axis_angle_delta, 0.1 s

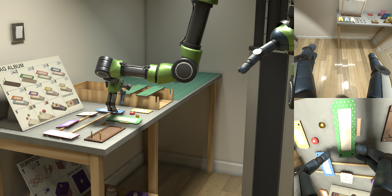R 262 -595 58, -16 -9 -98, 85 49 -18, 59, tips 0 -39 136, 12 37 137, -12 37 137. L 490 417 395, 76 30 -57, 38 -92 2, 126, tips 0 75 145, 12 -74 147, -12 -74 147. Base. Camera 1221 942 547, -57 -78 -24, -81 59 0

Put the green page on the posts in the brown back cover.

right position: 0.2 0.5 -2.4; rotation: -0.53 0.47 -0.70 0.7; gripper: 6.0; thumb: 0.0 0.0 0.1; index: 0.0 0.1 0.1; middle: 0.0 0.1 0.1
left position: 0.0 0.0 0.1
base: 0.0 0.0 0.0
